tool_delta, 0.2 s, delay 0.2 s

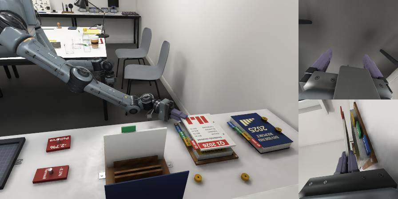R 183 502 684, 80 0 -60, -1 100 0, 8. L -255 676 1216, 0 100 0, 35 0 -94, 94. Base. Camera 1310, 3 52 86, 100 -5 0

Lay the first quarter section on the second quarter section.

R500504499496500500492 L500501500
